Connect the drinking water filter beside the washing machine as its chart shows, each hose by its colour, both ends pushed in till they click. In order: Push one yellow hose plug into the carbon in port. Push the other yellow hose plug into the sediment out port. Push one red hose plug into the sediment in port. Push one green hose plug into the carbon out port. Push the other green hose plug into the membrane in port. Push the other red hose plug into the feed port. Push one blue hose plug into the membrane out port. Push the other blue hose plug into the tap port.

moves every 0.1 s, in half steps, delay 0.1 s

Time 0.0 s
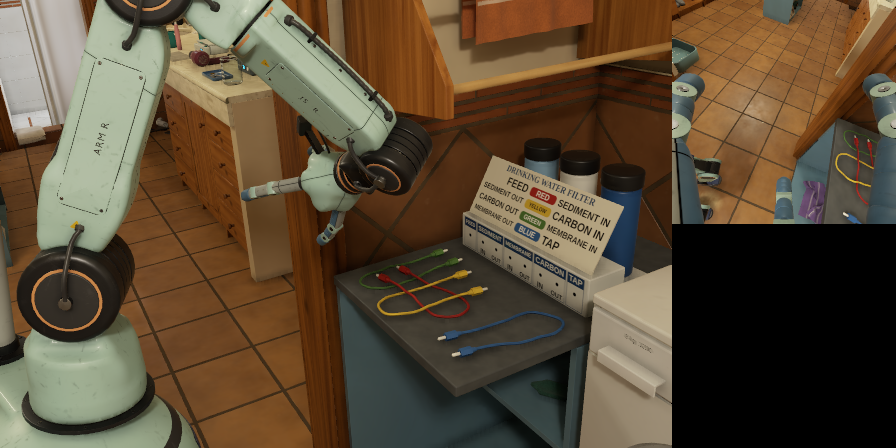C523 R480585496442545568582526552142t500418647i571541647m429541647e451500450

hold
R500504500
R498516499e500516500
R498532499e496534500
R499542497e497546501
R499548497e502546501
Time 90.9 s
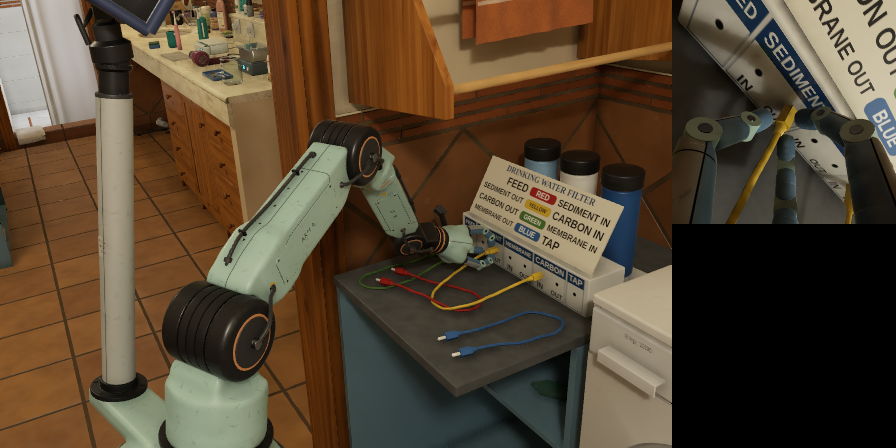C523 R576669605577544546561467428022t500480646i517510646m485511648e499578525

Rt500501500
Rt500501500
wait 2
R484486492500496500500
R467474481496492499500
R455476472491480490500
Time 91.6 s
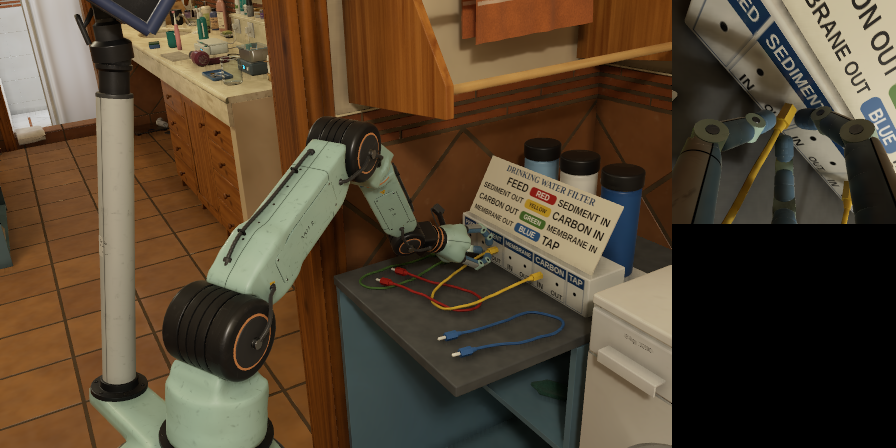C523 R574667604576543548563467430020t500483647i517510646m485509646e499576524

R450484469489464483500
R450490469493454480500
R449494471497448481500
R450498474499444487500
R454500475503444493500
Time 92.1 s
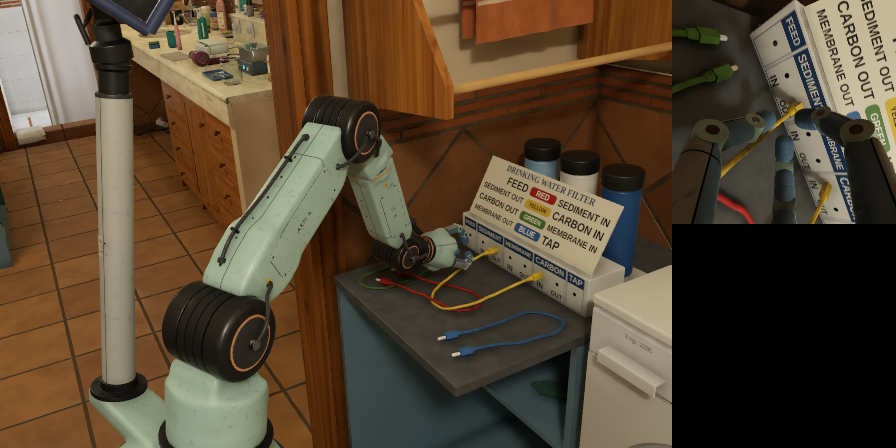C523 R559663597560536572578452460020t500483647i517510646m485509646e499566517

R456502476505444498500
R456504476506442500500
R458504477507438503500
R461506480507434505500
R462508483502432505500
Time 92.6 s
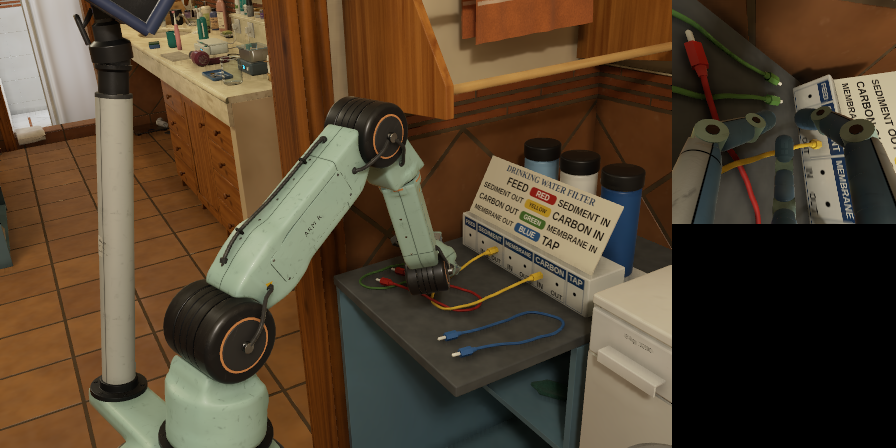C523 R545664591514531594588452503020t500483647i517510646m485509646e508565508

R464508484499432504500
R467508485496432499500
R468508488491430494500
R471508491487432490500
R472510493484436485500
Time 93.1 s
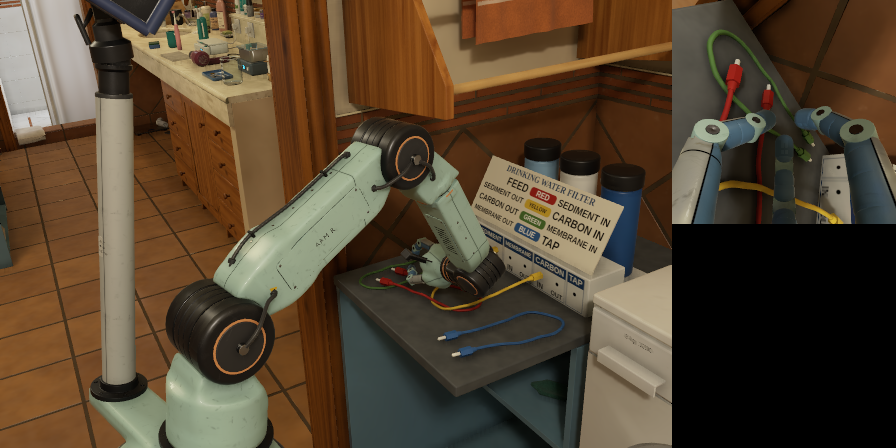C523 R533666586457536582568453556020t500483647i517510646m485509646e518573505

R475510497483444483500
R480510501483452483500
R487512501484466485500
R490510503488478491500
R493506502495488496500
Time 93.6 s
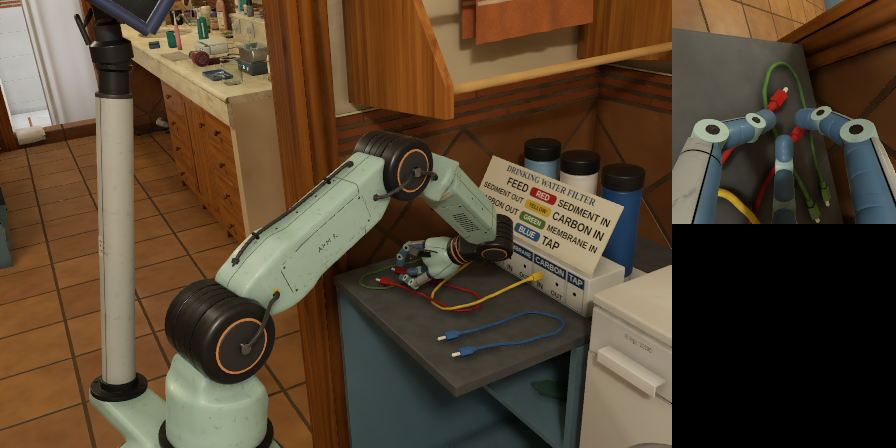C523 R527669585433555551530457585020t500483647i517510646m485509646e518580509

hold
hold
R496508499500506500500
R493516495498512499500
R490522498498512499500
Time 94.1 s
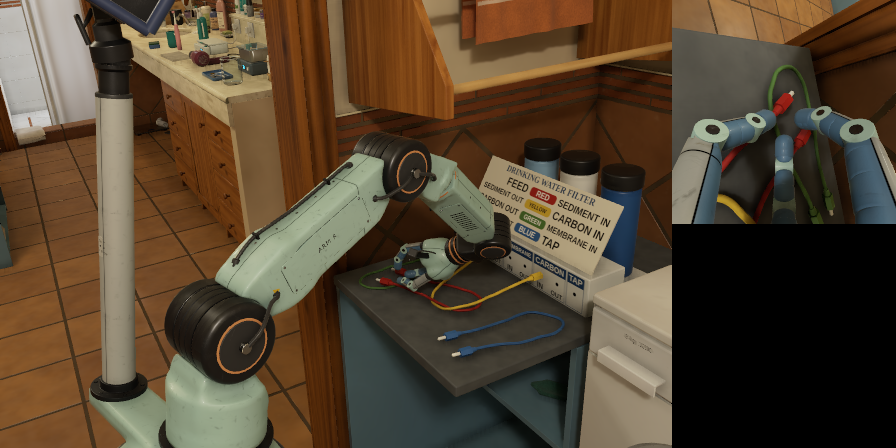C523 R526671584434556550529458586020t500483647i517510646m485509646e518581511

R490526503500508500500
R491526505500504500500
R495520507
R497512503
R499506502
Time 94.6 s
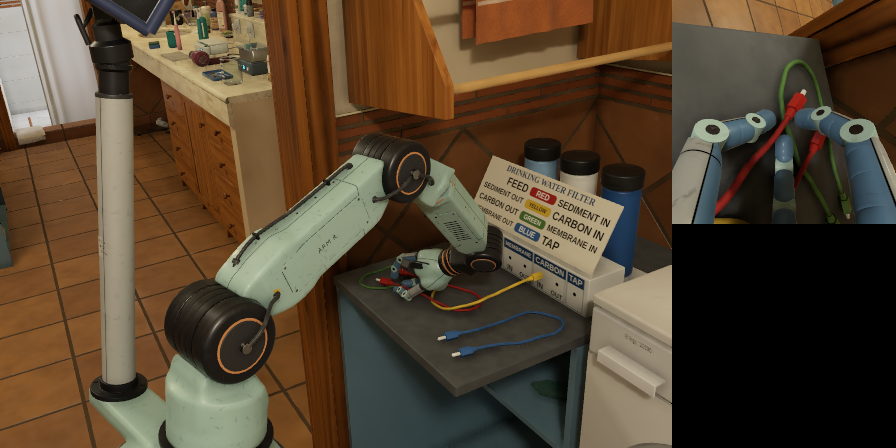C523 R524677585436556553534459585020t500483647i517510646m485509646e517581511

hold
R500502500t500498500
Rt500498501
Rt500497501
Rt500496502
R500504500t500495502
hold
Rt500494503
hold
R500500500t500493503
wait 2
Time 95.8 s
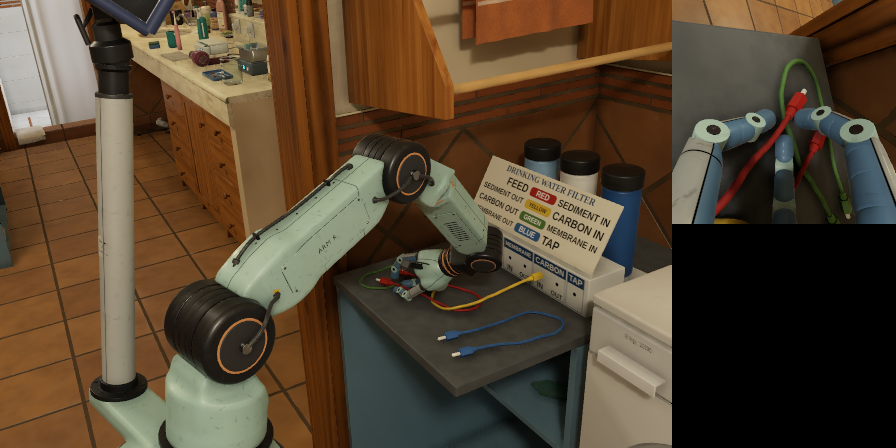C523 R525677586437556553534459584020t500482647i517510646m485509646e517582511

Rt500495500
Rt500496500
Rt500498499m503498500
Rt500506500
R500502500t500511500
Rt500511501
Rt500503500
Rt500497500
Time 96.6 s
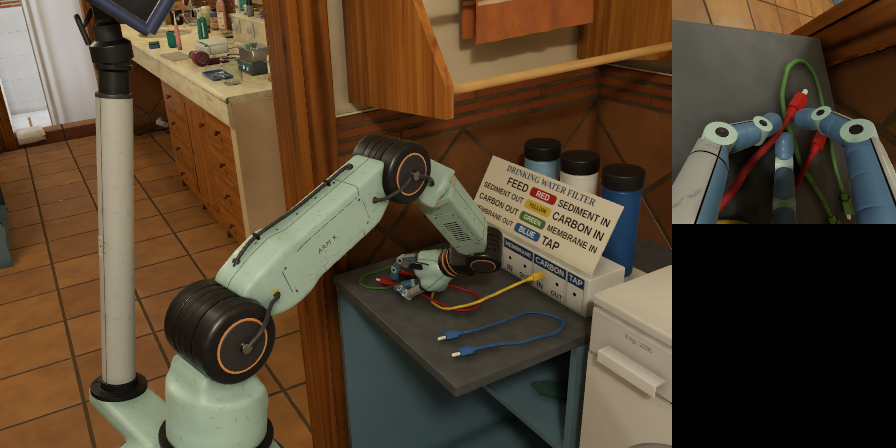C523 R524677586437556553534459585013t500490647i517510646m488508647e517582511

hold
Rt500497500
hold
hold
Rt500503500m503498500
Rt500505500m505497500
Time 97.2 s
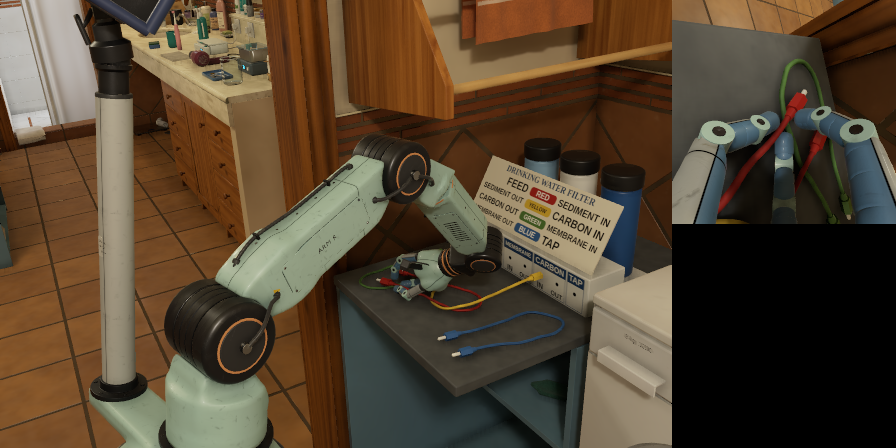C523 R524677586437556553534459585015t500487647i517510646m488507647e517582512

hold
hold
hold
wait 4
R500492500
R499482497
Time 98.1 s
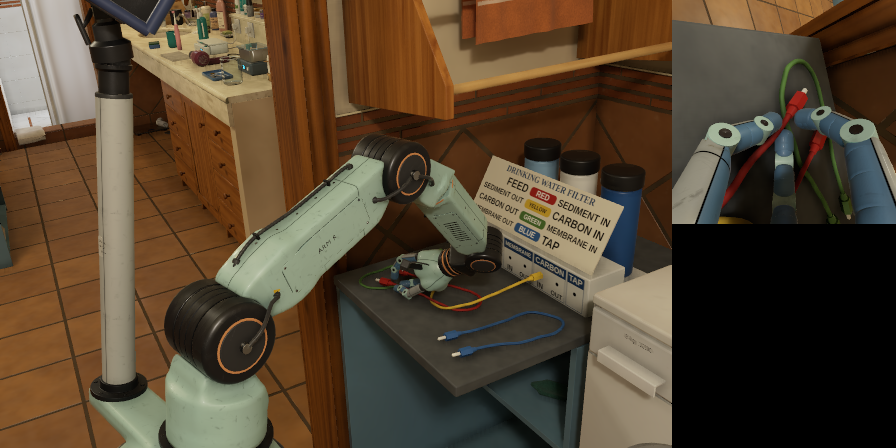C523 R524677586437556553534459585012t500489648i517510646m490506648e517582512

R498472495
R498468493500498500500
R497470486500490500500
R495474481500480500500
R494484478500468500500
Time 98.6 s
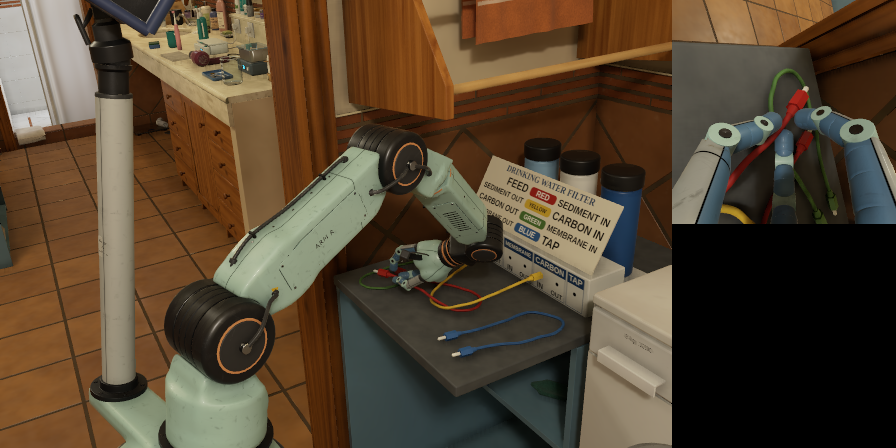C523 R524670583435556551531459586012t500489648i517510646m490506648e516577510

R494492476500458500500
R492504476499452502500
R492514476499454502500
R492522477500462500500
R494526483500472500500
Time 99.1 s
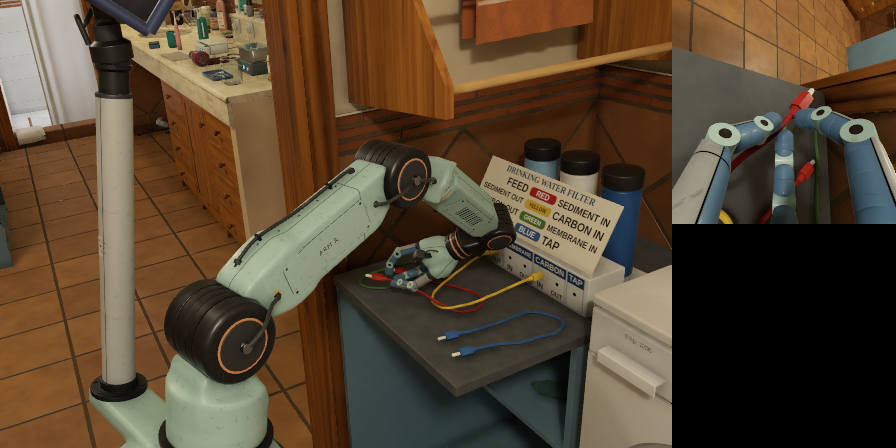C523 R522669576421556523498459591012t500489648i517510646m490506648e518586513

R495526490500486500500
R497524492500494500500
R498520495
R500516500
R500510500
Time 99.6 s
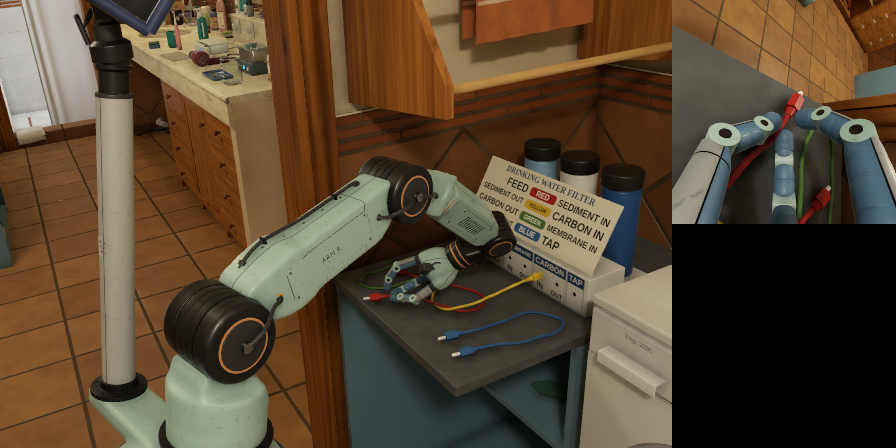C523 R521676573418556512485459590012t500489648i517510646m490506648e519593516

hold
hold
Rt500494499m495503499
hold
hold
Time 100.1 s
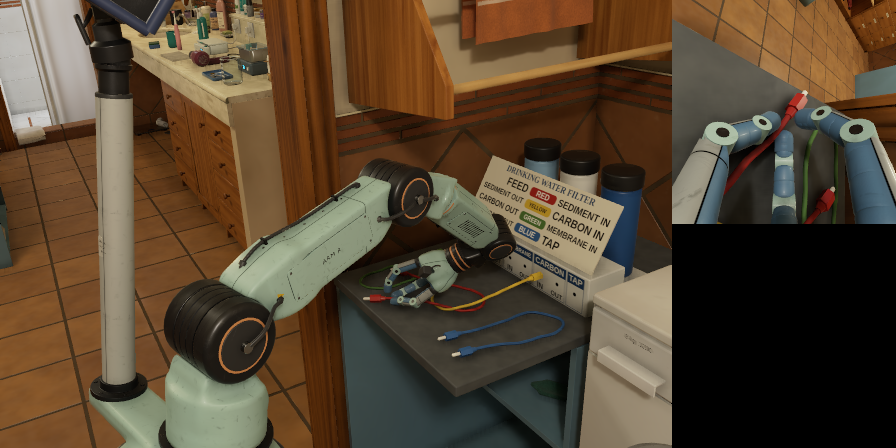C523 R521677573418556512485459590015t500486647i517510646m488507647e519594516

hold
hold
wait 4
R504476506500508500500
R509454516500520500500
R523448541502536501500
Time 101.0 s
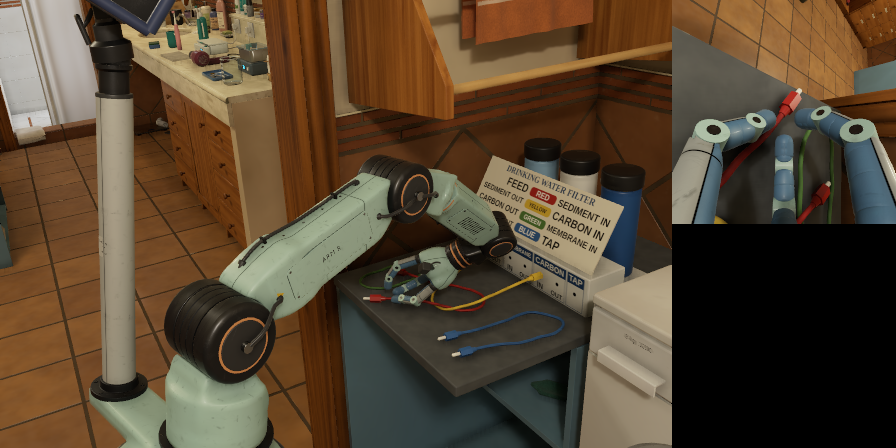C523 R521673574419556516489459590020t500483647i517510646m485509647e519592515

R538458568502550501500
R541480583499552502500
R535498580499550502500
R523514563500540500500
R510520540501526498500
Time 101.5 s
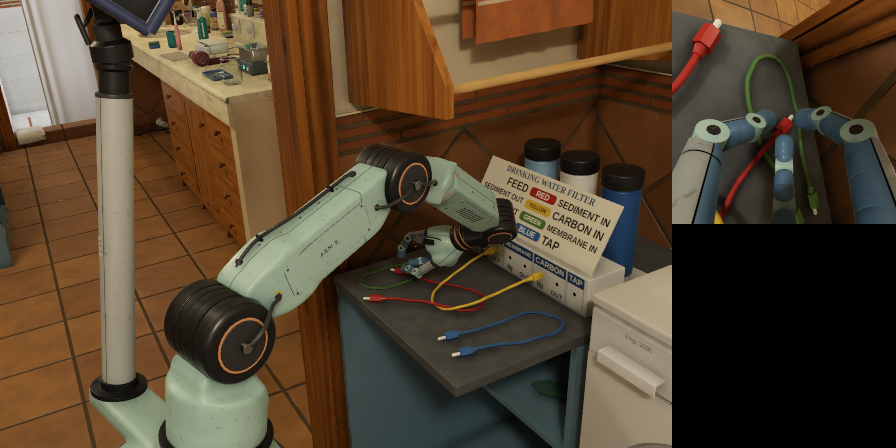C523 R530667593432556548528459587020t500483647i517510646m485509647e518587513

R503516520503514499500
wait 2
R500500500500500500500
hold
R500502500
R497508503497500497500
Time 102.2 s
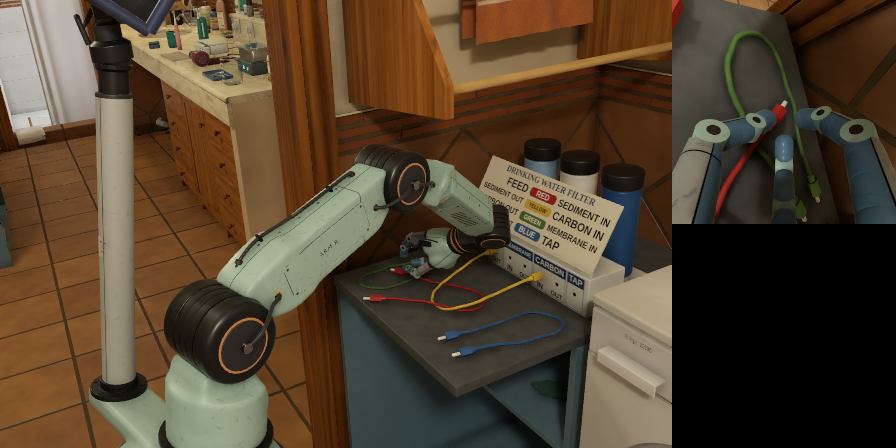C523 R531670597437556554535458584020t500483647i517510646m485509647e517587514

R494516509494500493500
R493524512
R491528512497500497500
R494526509
R495520507498500499500
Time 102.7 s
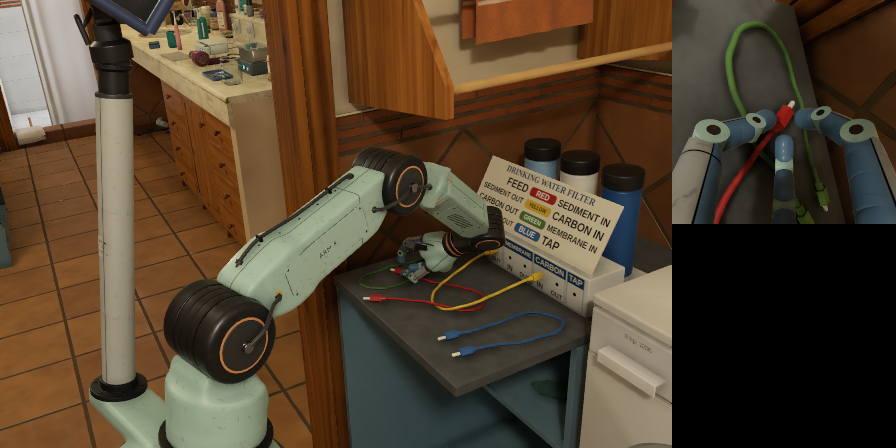C523 R529675599439560552534460585020t500483647i517510646m485509647e516589516

R497514503
hold
R497508501
Rt500498499
Rt500497499
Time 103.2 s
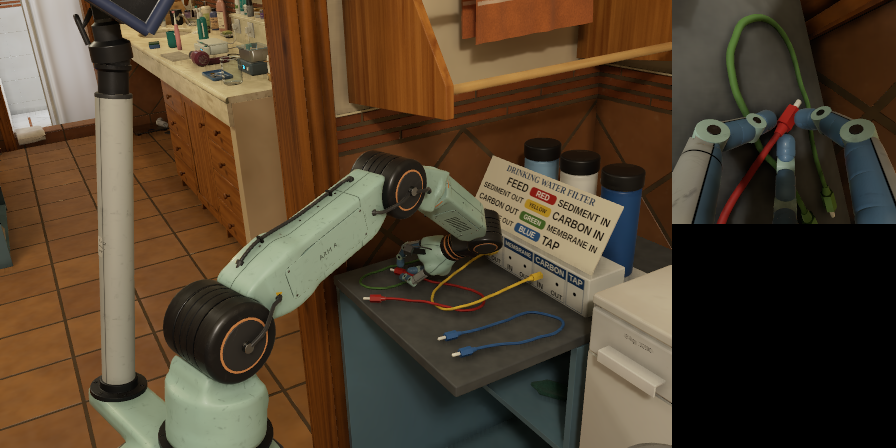C523 R529677600440560552534460585019t500484647i517510646m487510646e516591517

Rt500496500
hold
R497506501t500500502m501497500
Rt500505503
Rt500510502
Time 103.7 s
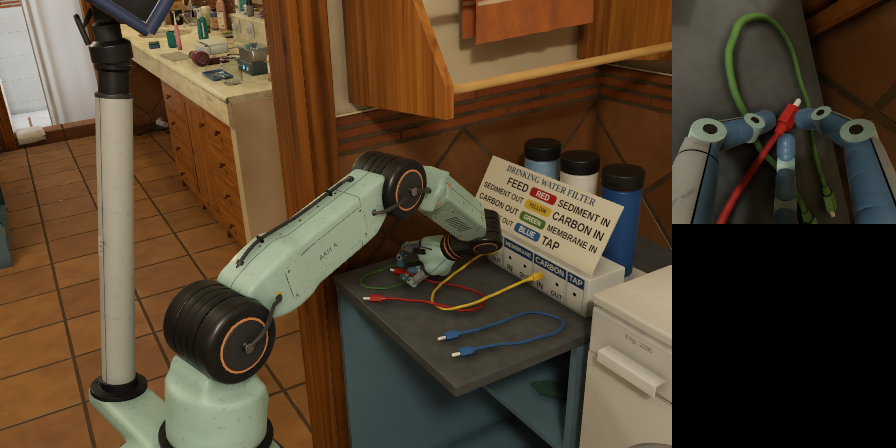C523 R529677600440560552534460585018t500483646i517510646m488509646e516591517

Rt500510501m500497500
Rt500507500
Rt500502499m498495501
Rt500496497m497492501
Rt500490498m497489500
